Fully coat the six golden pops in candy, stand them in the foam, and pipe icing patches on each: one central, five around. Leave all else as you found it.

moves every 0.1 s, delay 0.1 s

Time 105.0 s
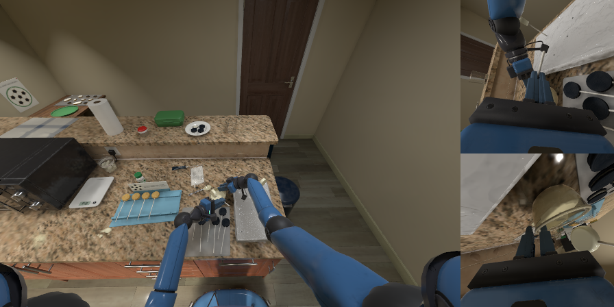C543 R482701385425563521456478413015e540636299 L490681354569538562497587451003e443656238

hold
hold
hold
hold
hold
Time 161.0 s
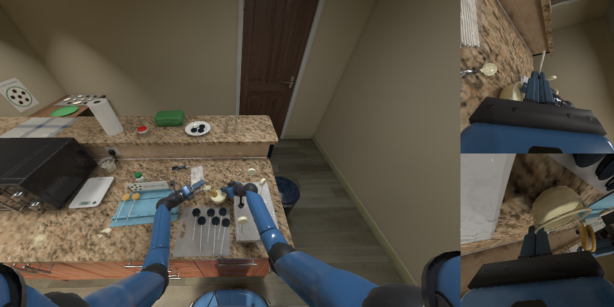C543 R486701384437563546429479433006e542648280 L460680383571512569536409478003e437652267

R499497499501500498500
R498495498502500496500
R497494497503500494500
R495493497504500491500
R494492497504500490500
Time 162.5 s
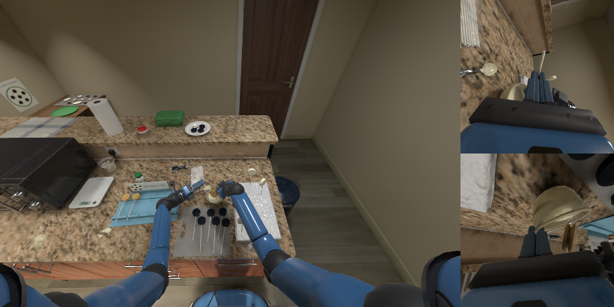C543 R481695381460573556428512432005e537649275 L460680383571512569536409478003e437652267

R500500498
hold
hold
hold
hold
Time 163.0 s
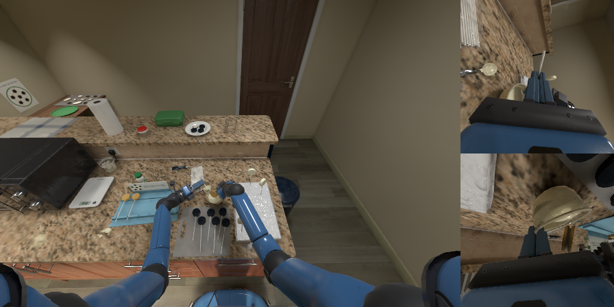C543 R481695381460573556428512432005e537649275 L460680383571512569536409478003e437652267

hold
hold
hold
hold
hold
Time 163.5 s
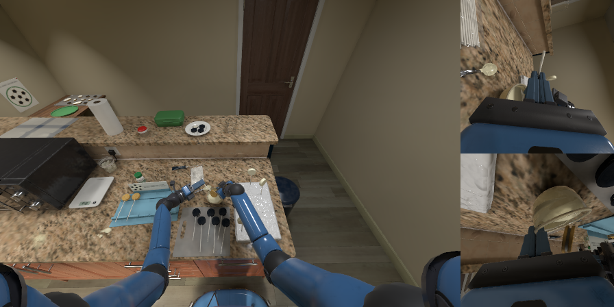C543 R481695381460573556428512432005e537649275 L460680383571512569536409478003e437652267

hold
hold
hold
hold
L501510500498499499500
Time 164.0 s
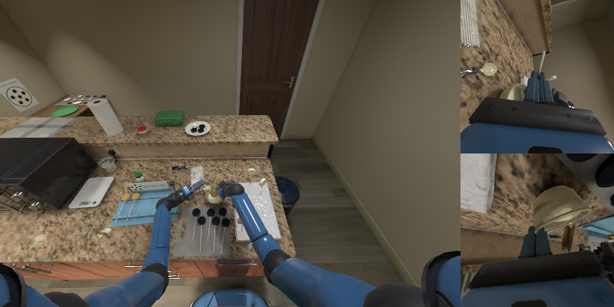C543 R481695381460573556428512432005e537649275 L460680383571512569536409478003e437652267

L502522500497499498500
L502526500498500498500
L501525500498500499500
L500523499499500500500
L500519499
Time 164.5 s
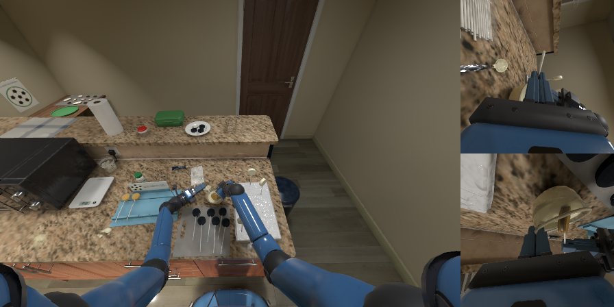C543 R481695381460573556428512432005e537649275 L460692383571513569534408482003e436650273

L500511499
hold
hold
hold
hold
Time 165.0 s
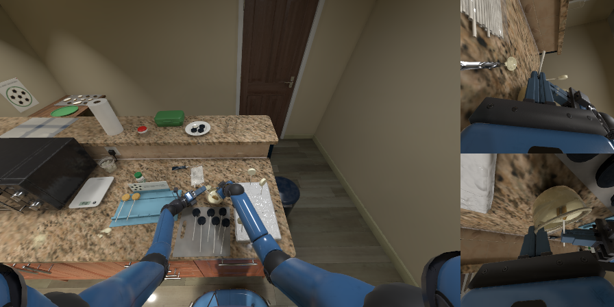C543 R481696381460573556428512432005e537649275 L460696383571512569534408482003e435650274

L501498500501501501500
L505486501508505504500
L510473501517509508500
L514470498524513513500
L516472494529515516500
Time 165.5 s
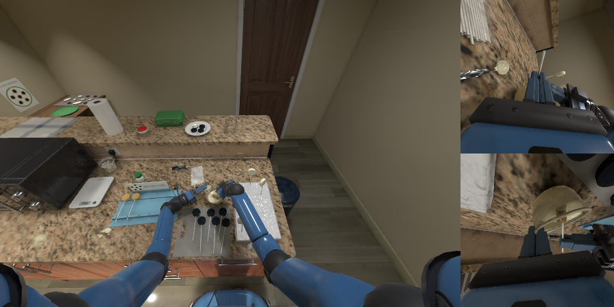C543 R481695381460573556428512432005e537649275 L463689383577507564539416463003e435649276

L515477491531515517500
L514482487532516516500
L513486483532516515500
L512489481533516514500
L510493478534516512500
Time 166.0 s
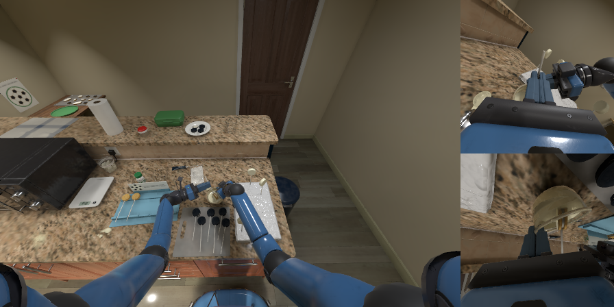C543 R481695381460573556428512432005e537649275 L470679377590502544541461417003e434647280

L507496477534515511500
L504501476535515510500
L502504476535515508500
L501508476536513507500
L499512477537511506500
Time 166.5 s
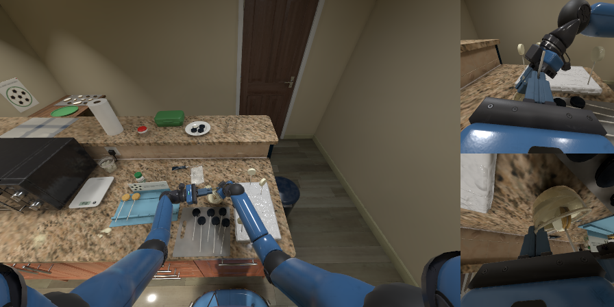C543 R481695381460573556428512432005e537649275 L474679365599501517516528405003e433645284

L498518478537509506500
L497521480536508507500
L496527485529506508500
L496529490521503508500
L498519495511502506500
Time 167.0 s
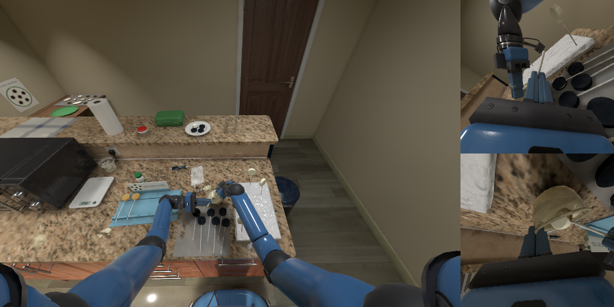C543 R481695381460573556428512432005e537649275 L472691354600508503494583445003e431643287

L499506498
hold
R500498499
hold
hold
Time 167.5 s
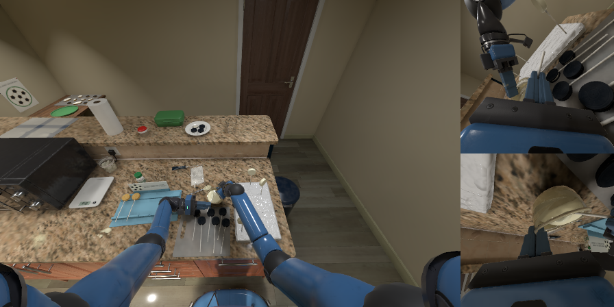C543 R481695381460573556428512432005e537649275 L472694353599512502491586450004e431643287

hold
L500499500
L500493500
L500486499
L501482499
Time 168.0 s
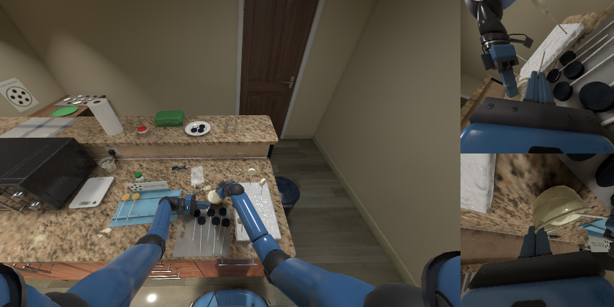C543 R481695381460573555428512432005e537649275 L472692353599512502490586450004e432645284

L501481499
L500481499
L500482499
R502500500499500502500 L500482500
R503501501498500505500 L500483500
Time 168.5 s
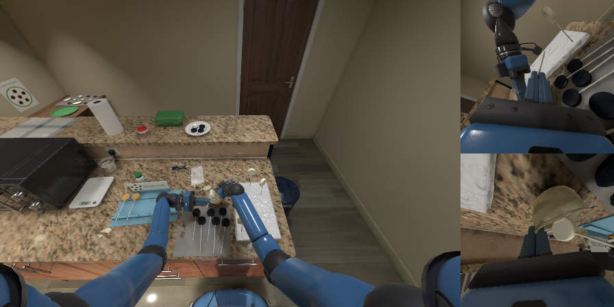C543 R481695381460573555428512432005e537649275 L472682353599513502490586450003e433648279

R505503502497500508500 L500489500
R507505502496500510500
R507505502495500512500
R506505503495500512500
R506505503495500511500
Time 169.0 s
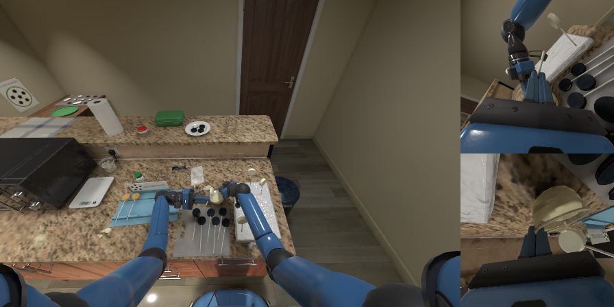C543 R484698383447568551427494432005e540649278 L472679353599512502490586450003e433648278

R506506501495500510500
R504504500496500508500
R503502500497500506500
R502501500
R501500500500500501510
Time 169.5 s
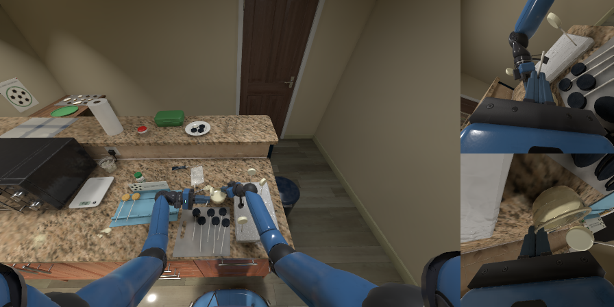C543 R486701383437563546429479433005e542648280 L472679353599512502490586450003e433648278

hold
hold
hold
hold
hold
